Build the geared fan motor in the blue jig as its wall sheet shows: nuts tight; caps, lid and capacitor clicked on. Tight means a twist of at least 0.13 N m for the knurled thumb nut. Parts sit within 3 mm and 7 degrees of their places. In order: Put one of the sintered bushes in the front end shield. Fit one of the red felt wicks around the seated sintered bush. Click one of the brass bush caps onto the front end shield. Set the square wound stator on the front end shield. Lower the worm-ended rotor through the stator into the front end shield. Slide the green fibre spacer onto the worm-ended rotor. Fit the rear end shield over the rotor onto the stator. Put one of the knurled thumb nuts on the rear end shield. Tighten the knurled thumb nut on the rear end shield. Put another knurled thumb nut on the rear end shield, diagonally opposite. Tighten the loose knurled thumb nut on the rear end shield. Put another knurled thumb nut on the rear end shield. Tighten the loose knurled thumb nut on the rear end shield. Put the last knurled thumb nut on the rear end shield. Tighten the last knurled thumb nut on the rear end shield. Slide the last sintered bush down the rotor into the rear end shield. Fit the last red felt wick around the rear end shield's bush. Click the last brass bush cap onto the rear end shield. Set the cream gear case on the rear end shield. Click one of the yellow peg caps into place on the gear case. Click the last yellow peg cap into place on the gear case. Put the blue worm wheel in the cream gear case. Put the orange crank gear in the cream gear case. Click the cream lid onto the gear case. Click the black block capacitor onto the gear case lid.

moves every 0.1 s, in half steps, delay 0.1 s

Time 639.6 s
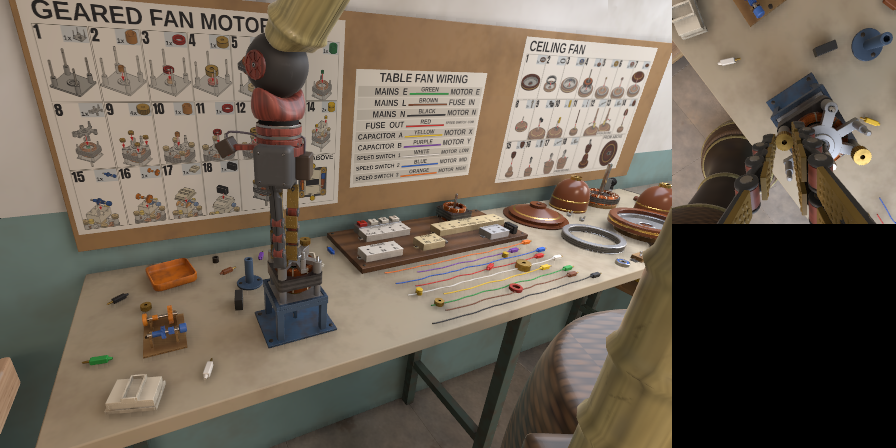C524 R482568381501600500519500598017e543425335

hold
R503496499
hold
hold
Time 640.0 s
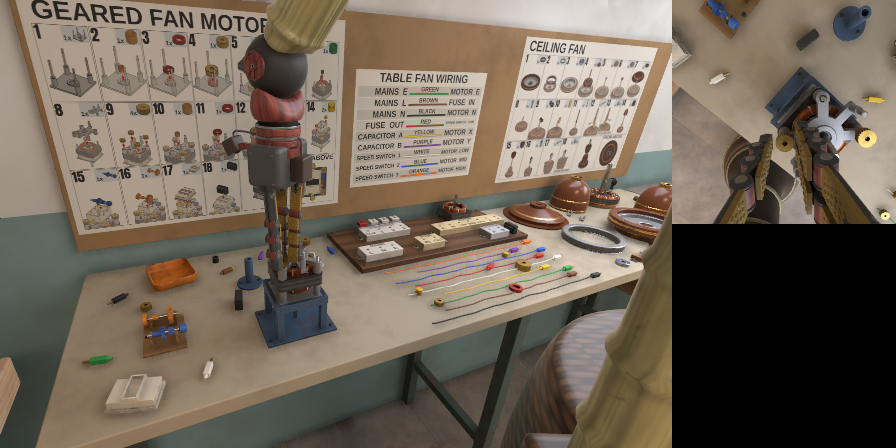C524 R482568381501600500537500593024e543425335

hold
hold
R501496496502474501500
R501496496502444501500
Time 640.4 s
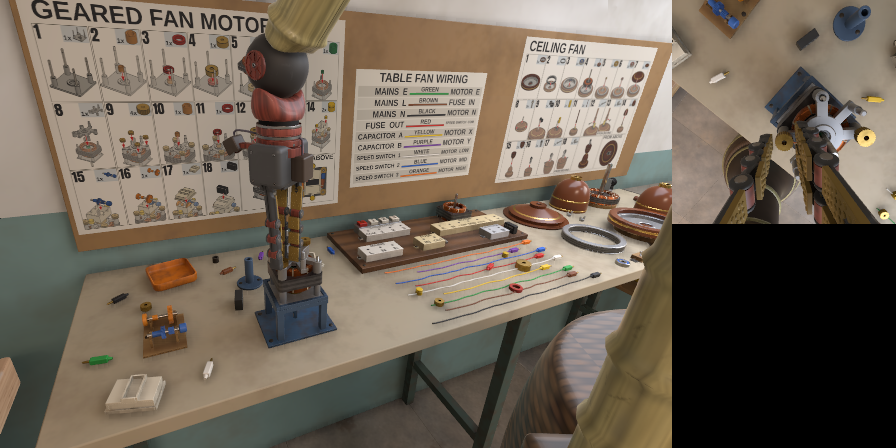C524 R482568381501600500535500594024e543425335

R503492497500416500500
R503488499500400500500
R503486499500392500500
R501488496500390500500
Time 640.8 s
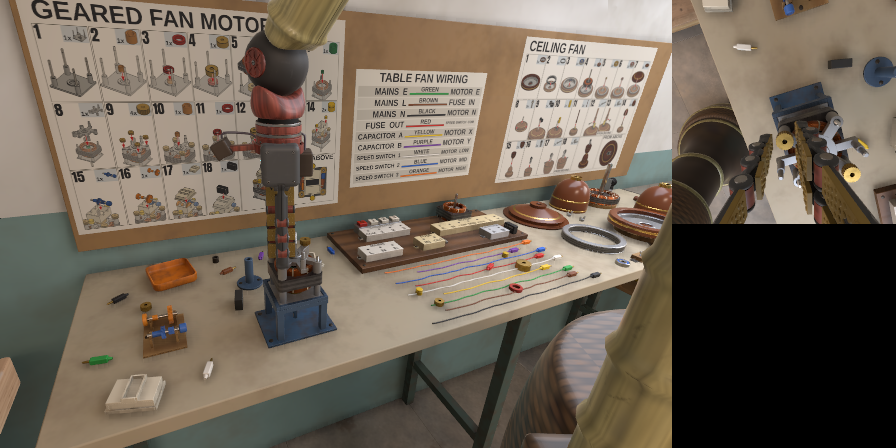C524 R482567381501600500473500596024e544425335

R501492496500388500500
R503494499500388500500
R503496499500390500500
R503496499500390500500
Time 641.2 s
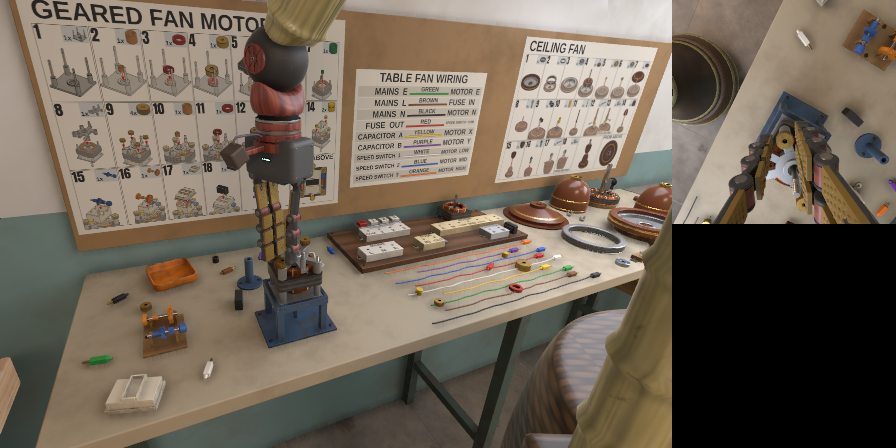C524 R482566380501600500412500548024e544424334

R503496499500390500500
R503496499500390500500
R503496499498390499500
R501498498500388500500
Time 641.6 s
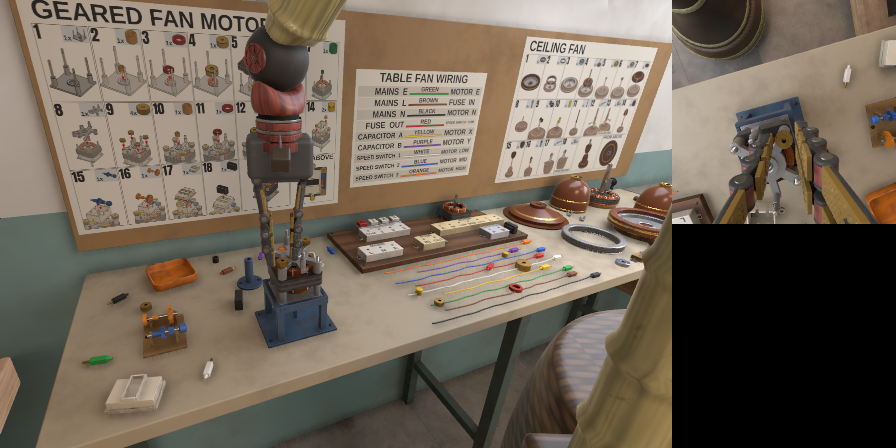C524 R482566380500600500404501471024e544424334

R501498498500388500500
R503496499500390500500
R503498499500390500500
R503500499500390500500
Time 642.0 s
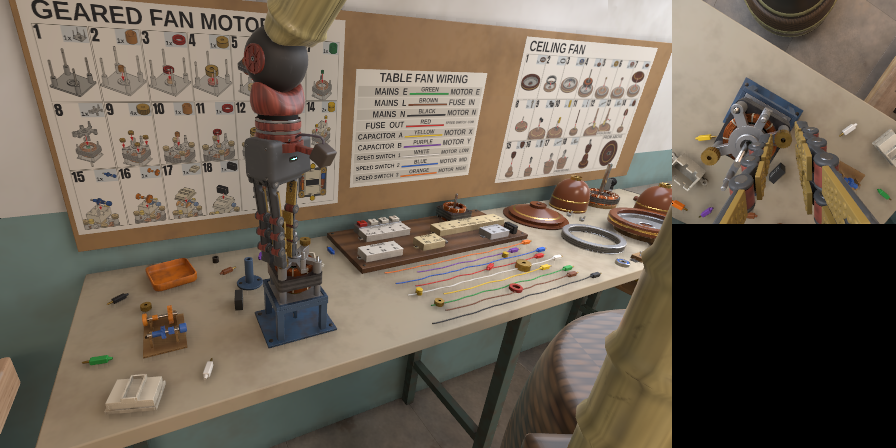C524 R482566381501600500455500411024e544424335

R503504499500390500500
R503504499499392502488
R503504499499406502500
R503500499500432500500
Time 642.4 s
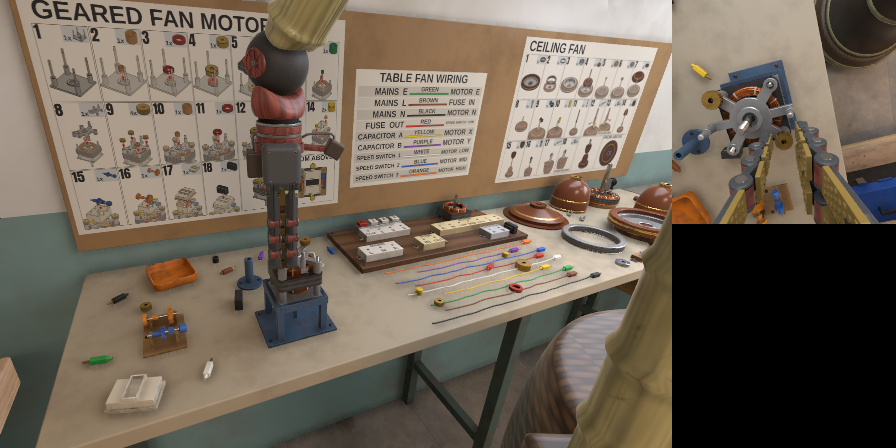C524 R482567381500600500531499405024e543425335

R503498499502486501500
R501498496502538501500
R503498497500580500500
R503498499500600500500
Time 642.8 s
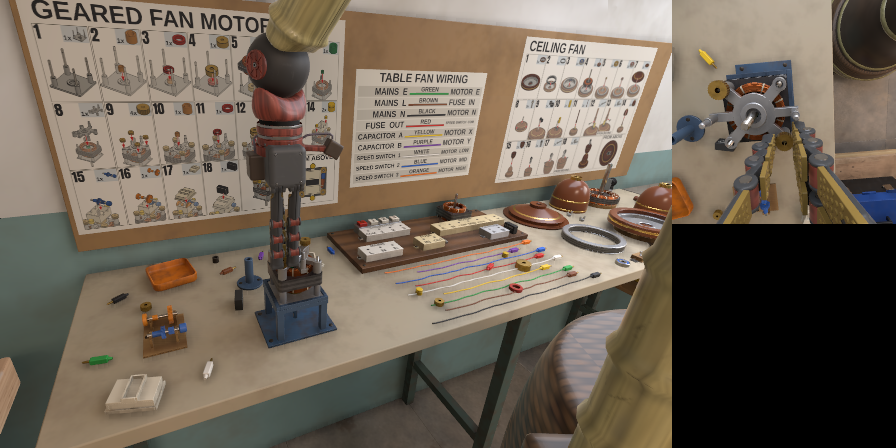C524 R482568381500600500531500405018e543425335

R503498499500610500490
R503498499500612500500
R503498499500612500500
R503498499500610500500
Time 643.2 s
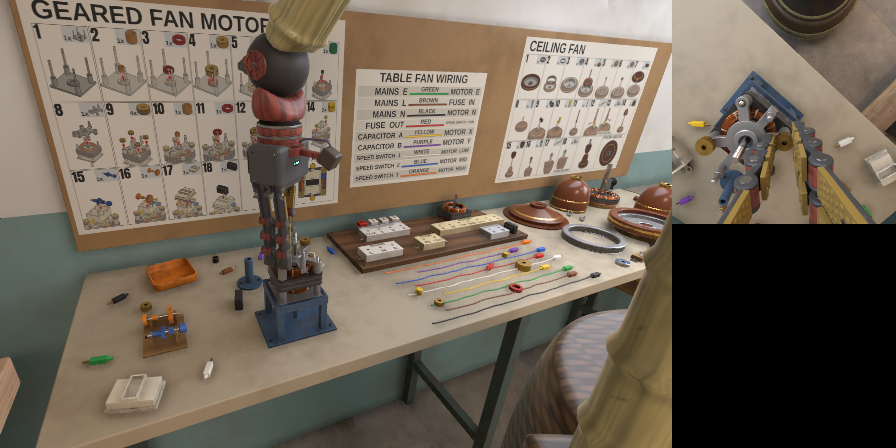C524 R482568381500600500454500411018e543425335

R503498499500610500500
R503498499500610500500
R503498499500610500500
R503498499500610500500
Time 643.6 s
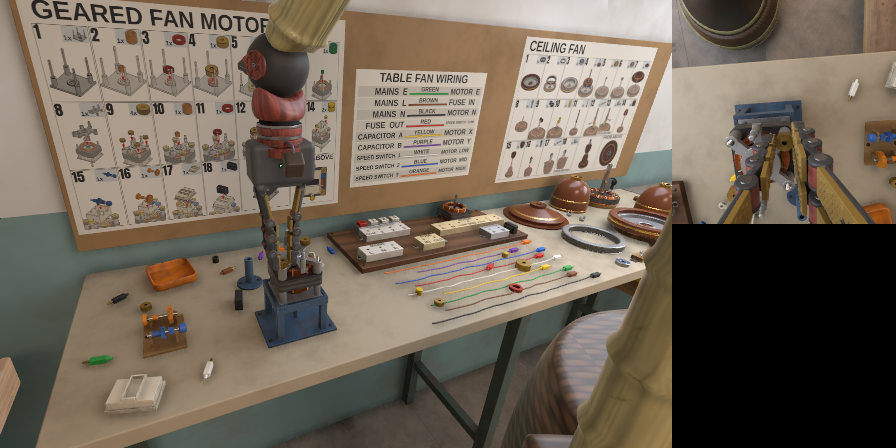C524 R482568381500600500404500471017e543425335

R503498499500612500500
R503498499500612500500
R503498499501610498500
R503498499501610498500
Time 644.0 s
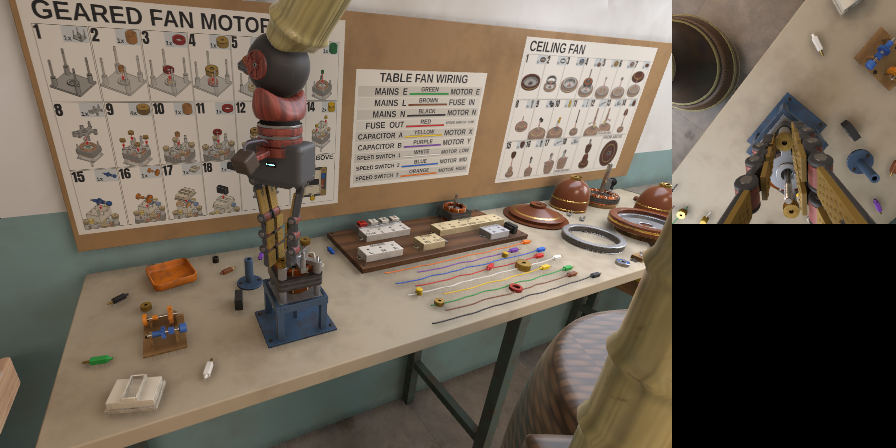C524 R482568381500600499413500549017e543425335

R503498499501610498500
R503498497502610501500
R503498497502610501500
R503498497500608500510
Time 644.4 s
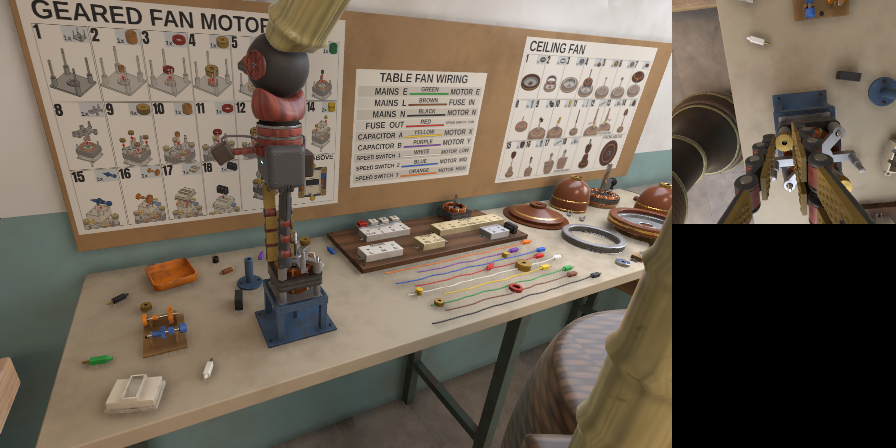C524 R482568381500600500474500596017e543425335

R503498499501594498507
R503498497501572498500
R503498497500542500500
hold
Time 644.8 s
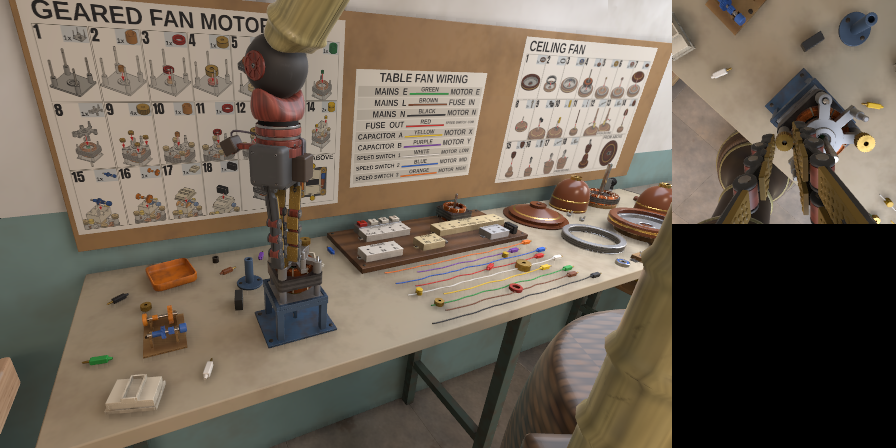C524 R482568380501600500534500594022e543425335

hold
hold
hold
hold
R503496499500470500500
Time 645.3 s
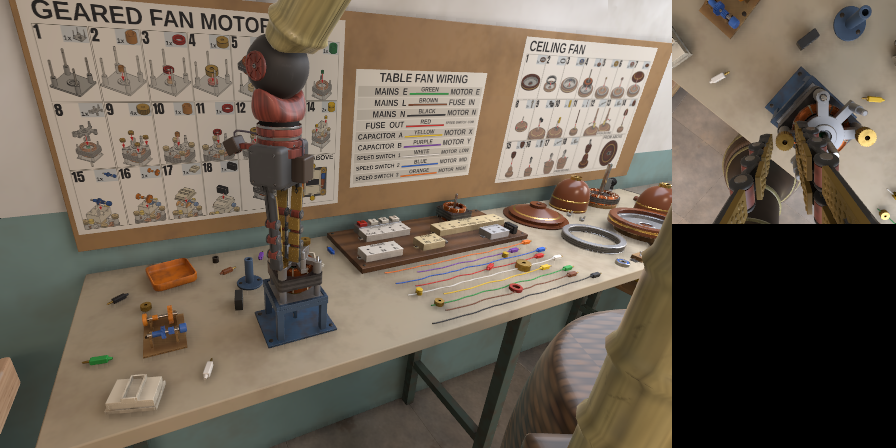C524 R482568380500600500536500593024e543425335

R503494499500438500500
R501490498502408501500
R501488496502390501500
R501488496500380500500
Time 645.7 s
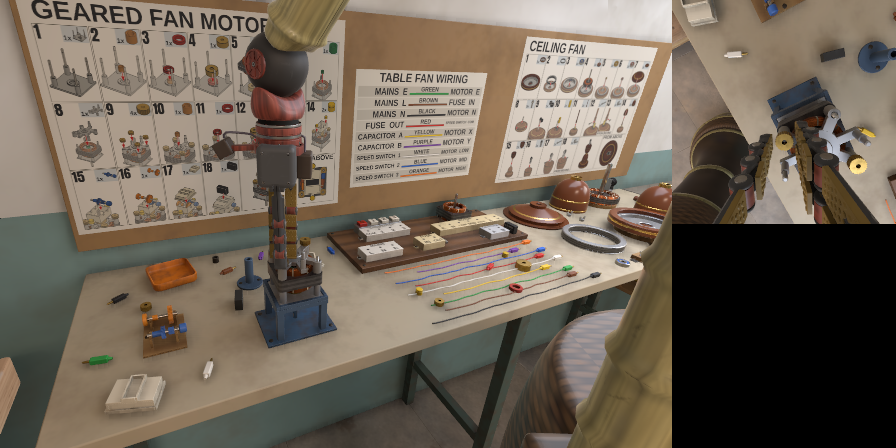C524 R482567381500600500488500599024e543425335

R503490499500378500500
R502492501500378500500
R503494499500378500500
R503496499500378500500
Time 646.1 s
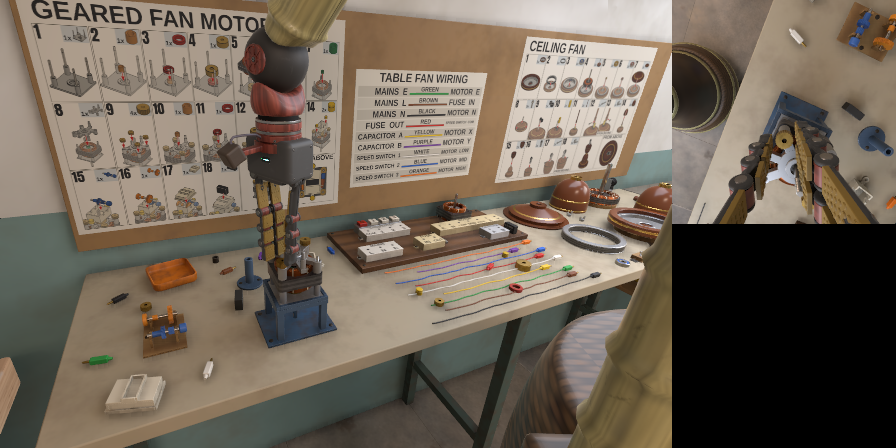C524 R482566380501600500416500554024e544424334

R503496497500378500500
R503496499498378499500
R501496498500376500500
R501498498500376500500
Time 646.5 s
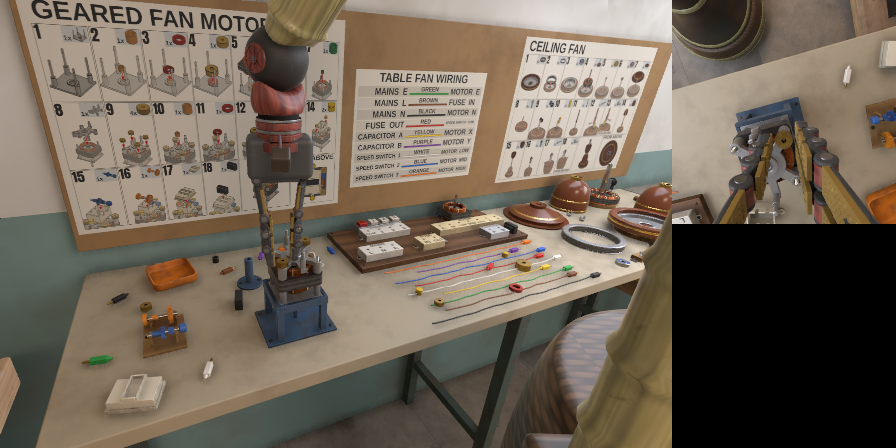C524 R482566381501600500405501469024e544424334

R503498497500378500500
R503498499500378500500
R503500499500378500500
R503502499500378500500
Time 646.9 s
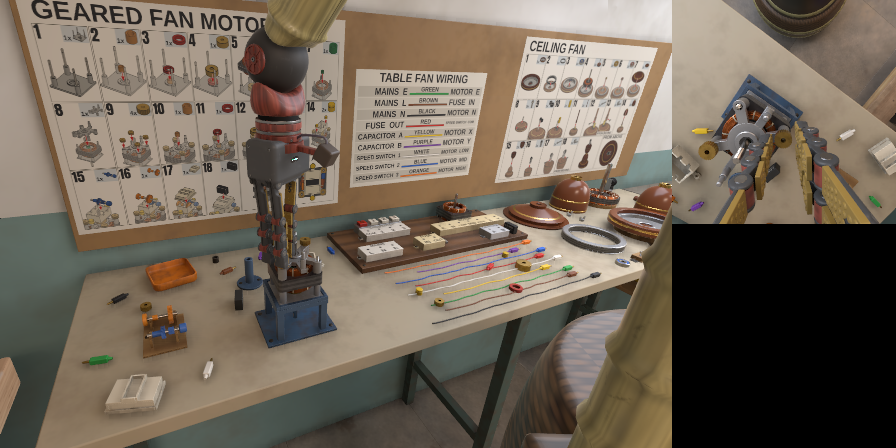C524 R482566381501600500464500407024e544425335

R503506499500382500475
R503504499499398502500
R503502499499424502500
R503498499500484500500
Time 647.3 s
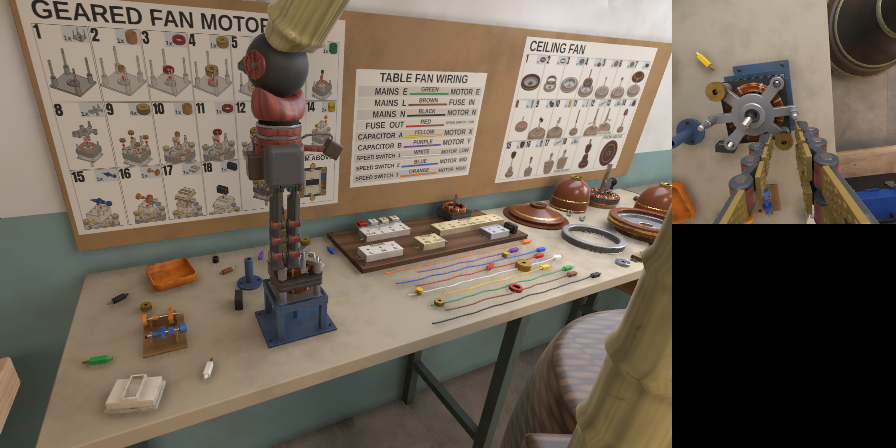C524 R482568381500600500540499408024e543425335

R503496499500542500500
R501496498502588501500
R503496499502610501500
R503496499500620500500
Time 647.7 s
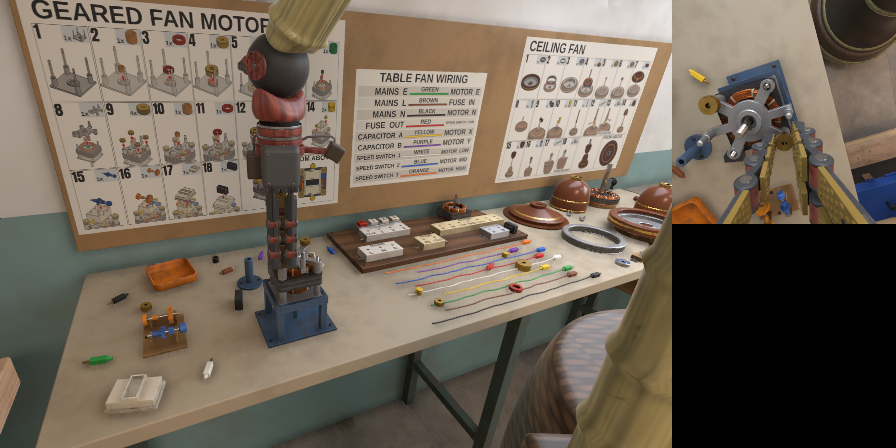C524 R482568381500600500506500400018e543425335

R503496499500622500500
R503496497500624500500
R503496497500622500500
R503496497500622500500
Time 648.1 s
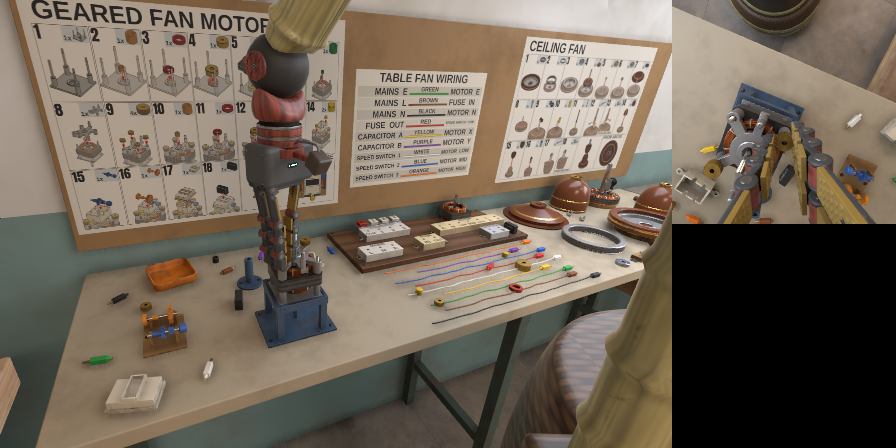C524 R482568381500600500427500432017e543425335

R503496497500622500500
R503496497500624500500
R503496497500624500500
R503496497500624500500
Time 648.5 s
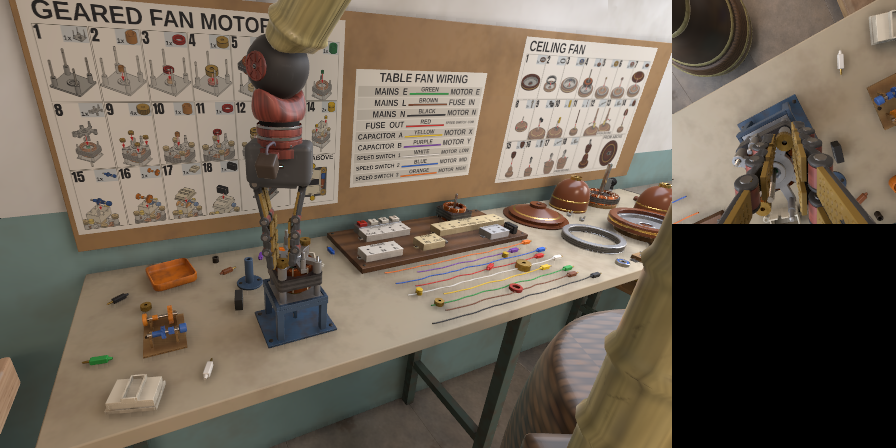C524 R482568381500600500401500513017e543425335

R503496497500624500500
R503496499500624500500
R503496499500624500500
R504496499500624500500
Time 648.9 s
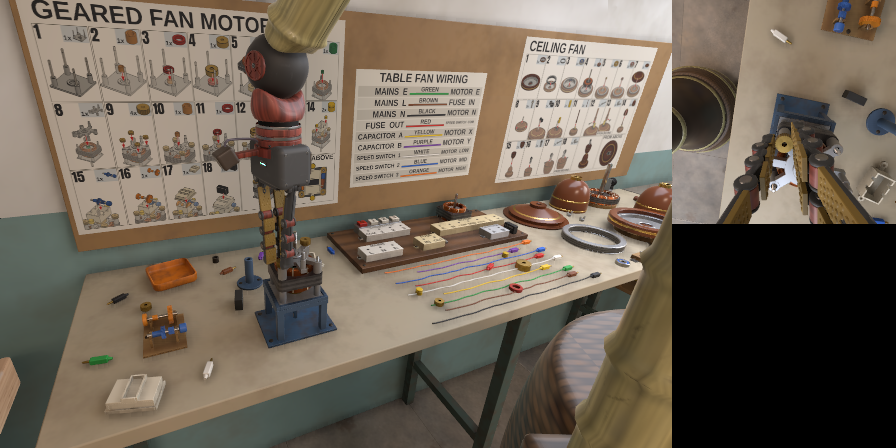C524 R482568381500600500447500585018e543425335

R503496497500620500500
R503496497501604498500
R503496499501582498500
R503496499500548500500
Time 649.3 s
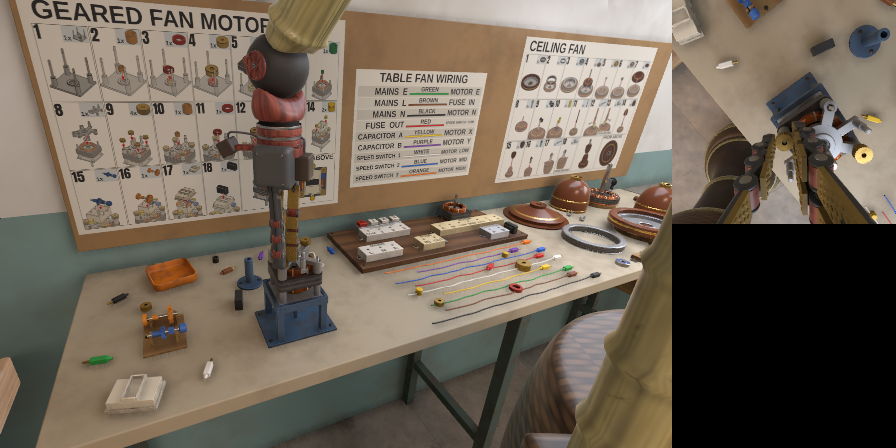C524 R482568381500600500523500597018e543425335

R505496497500520500500
R503496497
hold
R503496497500500500510
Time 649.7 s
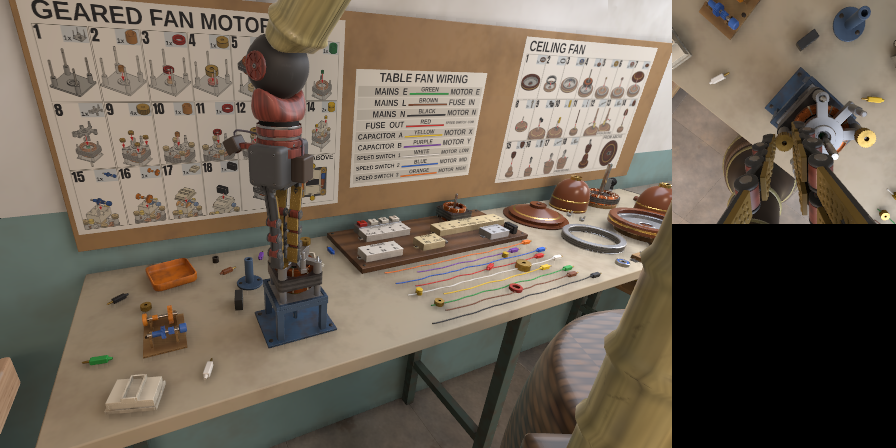C524 R482568381500600500537500593018e543425335

R503496497500500500507
hold
hold
hold
hold
